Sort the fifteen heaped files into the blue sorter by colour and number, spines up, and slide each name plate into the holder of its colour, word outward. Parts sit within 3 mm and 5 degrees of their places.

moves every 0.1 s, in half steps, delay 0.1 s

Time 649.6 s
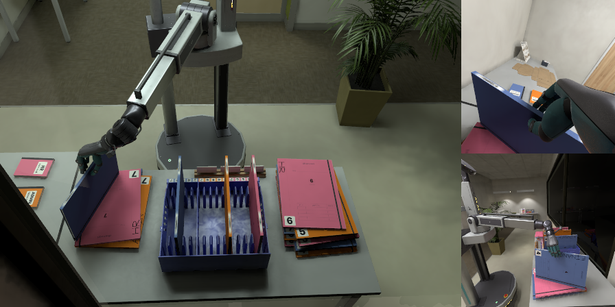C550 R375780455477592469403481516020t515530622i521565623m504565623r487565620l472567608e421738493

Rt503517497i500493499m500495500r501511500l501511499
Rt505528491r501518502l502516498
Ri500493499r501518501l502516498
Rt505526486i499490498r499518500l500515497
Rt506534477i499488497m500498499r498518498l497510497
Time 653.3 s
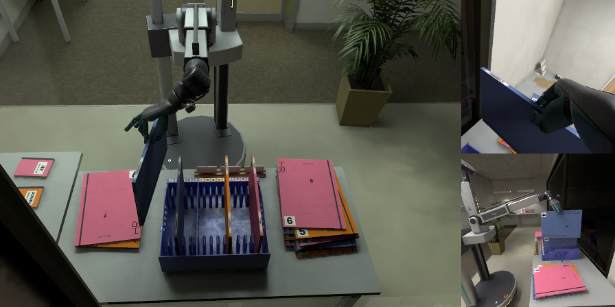C550 R451719439485592465402481491003t519545619i521565623m505562624r484629606l468601599e483685486

R602498478498490498500
R579498484498492498500
R543498491
R514498497500498500500
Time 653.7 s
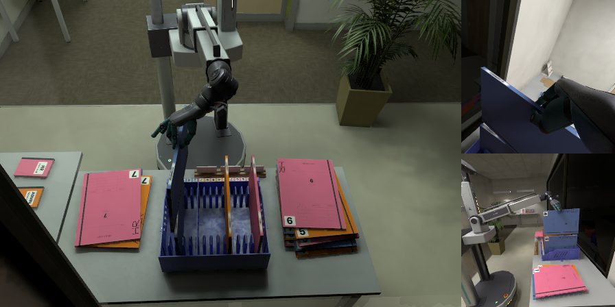C550 R468719435487592463403481486003t519545619i521566623m505561624r484629606l468601599e496685484

hold
hold
hold
hold
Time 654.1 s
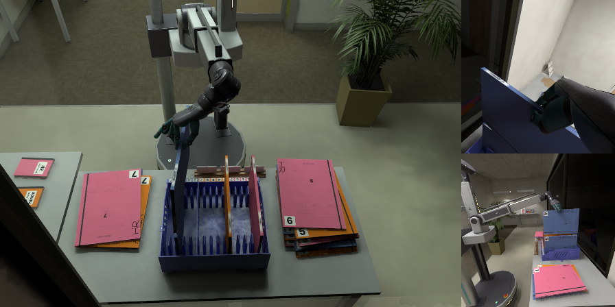C550 R468719435488592463403481486003t519545619i521565623m505561624r484629606l468601599e496685484

R498498500
R496498500
hold
R496498500
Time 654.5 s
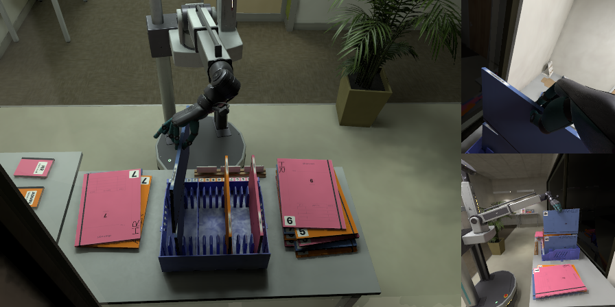C550 R468719435488592463403481486003t519545619i521565623m505561624r484629606l468601599e496685484

hold
hold
R500498502502494498500
R500496504502490494500
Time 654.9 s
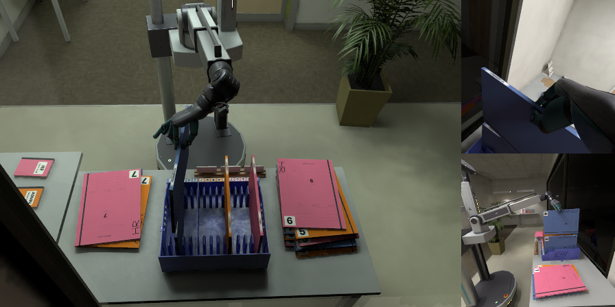C550 R468720435489592464403482484003t520545619i521565623m505561624r484629606l468601599e495685484

R500496506502488494500
R500496504502488494500
hold
hold
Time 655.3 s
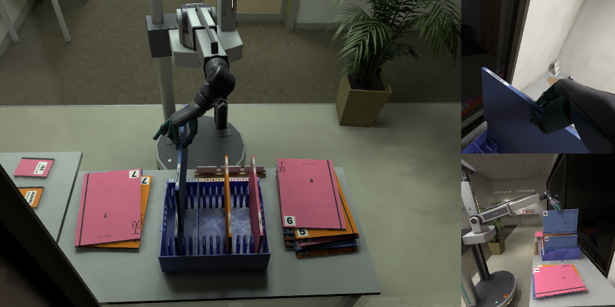C550 R468719435495593464404486477003t520545619i521565623m505561624r484629606l468601599e492683487

hold
R498504502
R498532502
R496562502
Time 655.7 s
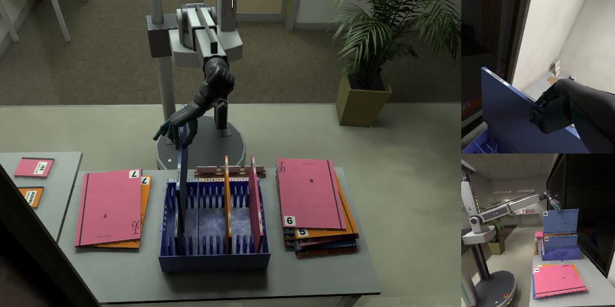C550 R468722436495593465404486477003t520545619i521565623m505561624r484629605l468601599e492686487

R496586502
R496594502
R498598502
R498594502
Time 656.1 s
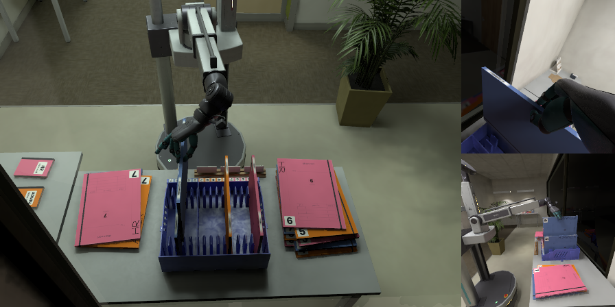C550 R467742436495593464404486477003t520545619i521565623m505561624r484629605l468601599e492703488

R498582502
R498566500
R498550496
R499544490
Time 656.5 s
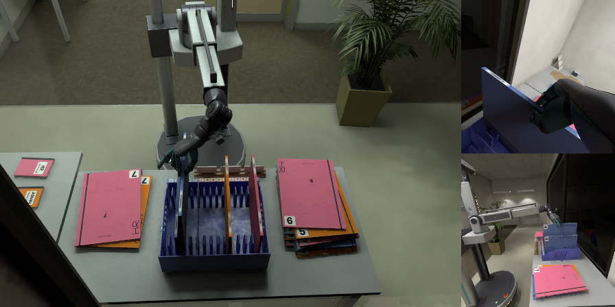C550 R467757436495593464404486477003t520545619i521565623m505561624r484629605l468601599e492717488

R499540484
R499540484
R501554488
R501576488
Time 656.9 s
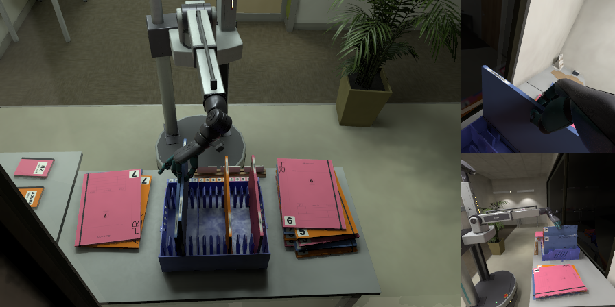C550 R467763434494593464404485477002t522547617i521566623m505562624r484629605l468601599e492723486

R499592492
R498596498r499512489l498505497
R498586498
R498572496r499510489l498505497
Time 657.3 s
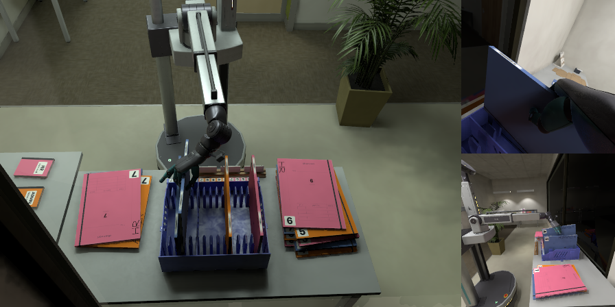C550 R468777436494593464404485477001t524547617i521566623m505561624r483637598l467605597e492735487

R497556490l499505496
R497544484502500498500l499505496
R499500490502500500500r500501499l499505496
R499504492500500500500
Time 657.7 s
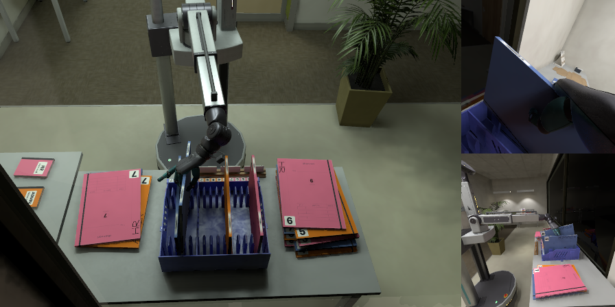C550 R468779437495593464404485476001t524547617i521565623m505561624r483641593l465610592e492737488

hold
hold
hold
R498508496
R498506498
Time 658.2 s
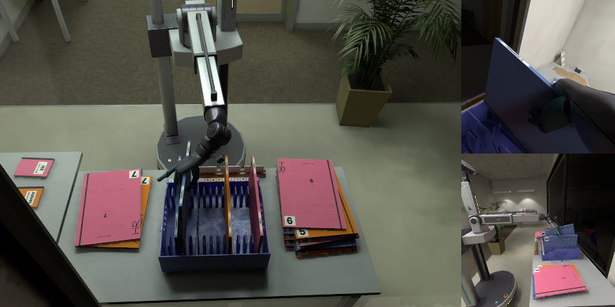C550 R468779437495593464404485476001t524546618i521565623m505561624r483642593l465612591e492736489

R498504498
R498502498
R498496498
R498476498
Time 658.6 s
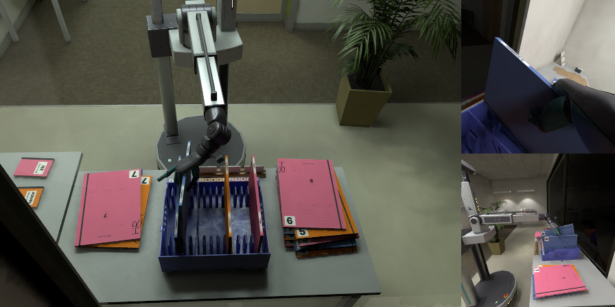C550 R467779437495593464404485476001t524546618i521565623m505561624r483642593l465612591e492736489

R500452498
R500438500
R500432502
R498422502
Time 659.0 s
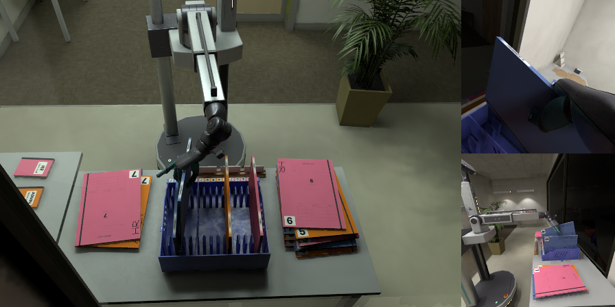C550 R468769437495593464404485476001t524547618i521566623m505561624r483642593l465612591e492726489

R498408500
R498398500
R500394500
R500392500
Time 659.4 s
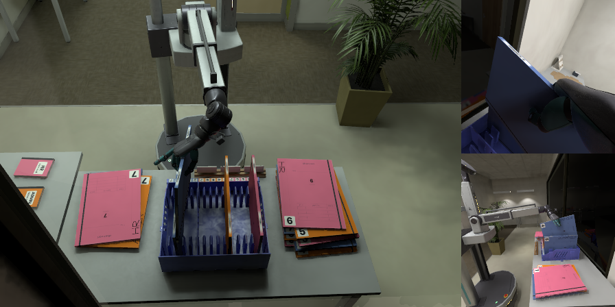C550 R467750437495593463404485477001t524547618i521566623m505561624r483642593l465612591e492708489

R498390502
R496392502
R486400503502500500500
R447428508504500500500
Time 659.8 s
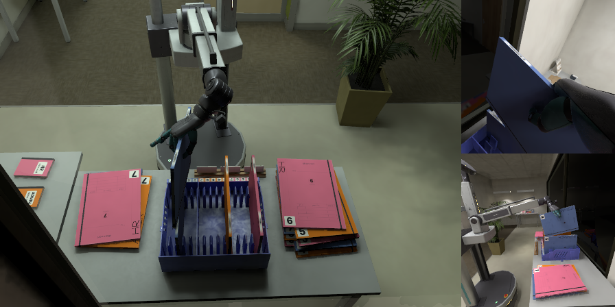C550 R467727437495593464404485476001t524547618i521566623m505561624r483642593l465612591e491689489

R409462515506500500500
R382484519508498501500
R378494521508498499500
R378498521508498499500
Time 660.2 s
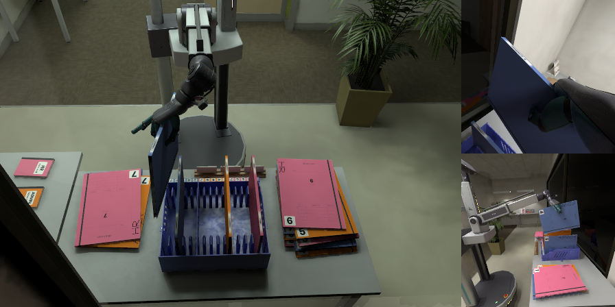C550 R448720440495595468404487475001t525547618i521566623m505560624r483642593l465612591e472683491

R380498521508498501500
R380498521510498501500
R380498521510500501500
R380504519508500501500
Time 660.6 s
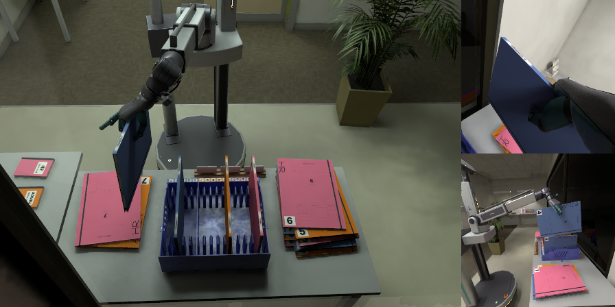C550 R423720445497597475404490473001t525547618i521566623m505560624r483642593l465612591e449682493

R384514519508498501500
R394538518508498501500
R408560517506500500500
R431582511504500500500
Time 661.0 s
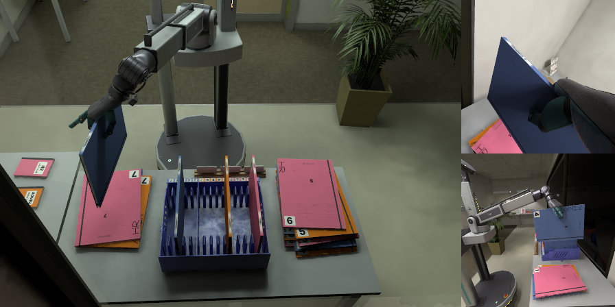C550 R399726449497598480405492471001t525547618i521566623m505560624r483642593l465612591e430688495

R449596508504500500500
R465604505
R472606504502500502500
R476606504502500502500
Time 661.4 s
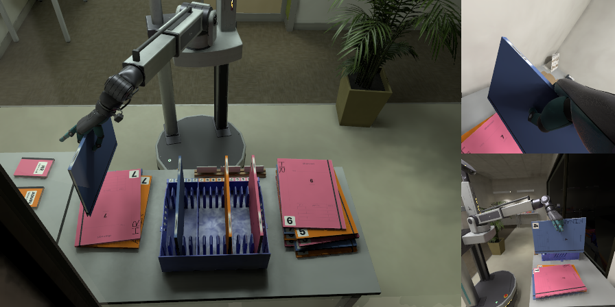C550 R389747451498598482405492471001t525547618i521566623m505560624r483642593l465612591e422706496

R476604504502500500500
R478592504502500500500
R482574505502500500500
R490540503
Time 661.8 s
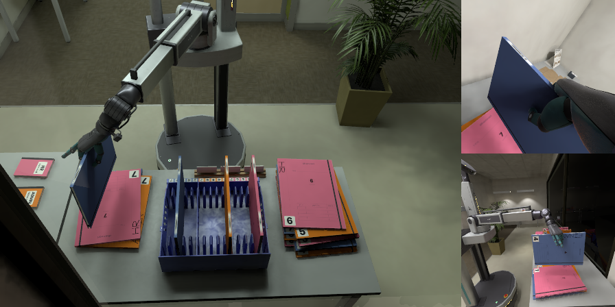C550 R384768452497599484405493470001t525547618i521566623m505560624r483642593l465612591e418723496

hold
hold
hold
hold
hold
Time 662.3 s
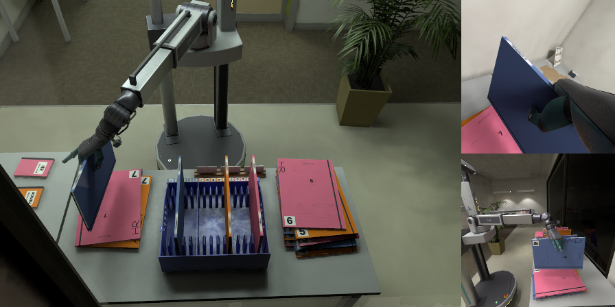C550 R383771453497599484405493470001t525547618i521566623m505560624r483642593l465612591e417725496

hold
R504498498
hold
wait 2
R500524500502498500500
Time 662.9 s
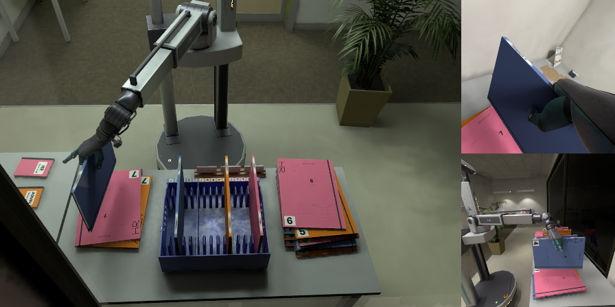C550 R383772452497599484405493470001t525547618i521566623m505560624r483642593l465612591e418725496

R500552500504494498500
R500570500504494498500
R500570500504494500500
R500564500502494500500
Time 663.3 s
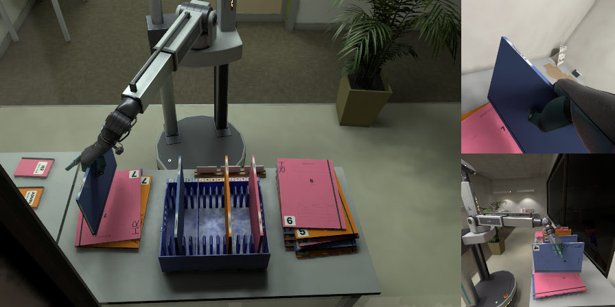C550 R383785453499599486406494466001t525547618i521566623m505560624r483642593l465612591e417736496

R500554500502496498500
R500538500
R502528500
R502512500
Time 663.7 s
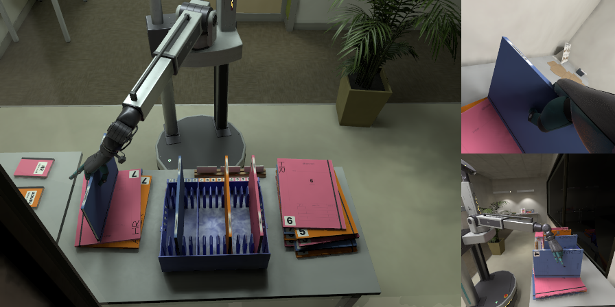C550 R383794453500599487407495465001t525547617i521566623m505560624r483642593l465612591e416743496

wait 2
R500506500t498521487i500487497m500492497l499503497
R502504502500500500500t499508496i500496499m500497499l500501499
R506488506492506503500t500499500i500501500m500501500l500499500
R509470513484514505500
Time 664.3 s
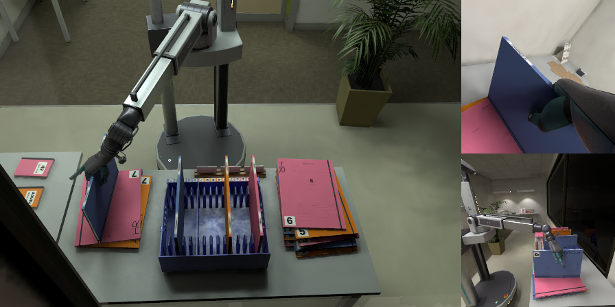C550 R383794453499599486406494465002t525547618i521567623m505561624r483642593l464613590e417743497

R513450517475518506500t500499500m500501500l500499501
R514444521471520508500t496490502i500494499m499495498r502488513l506491507
R515450519473518508500t492487501i500486497m500490496r505459527l507487509
R511460515479516506500t494504495i499478494m500487495r505457524l506486509
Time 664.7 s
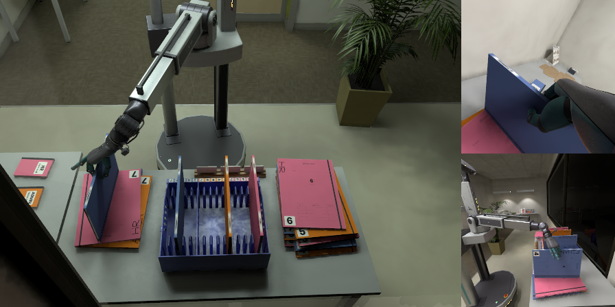C550 R386784456491595469403485479007t523541619i521565623m504561623r484636600l468608594e424739505

R508478507490510503500t497516490i499479493m500492495r503465513l503489506
R504492500496504502500t500520490i500487495m500493497r501481502l501491505
R500498498t502519490r500487500l501491504
R500498500i500486495m501493497r500488500l500490504
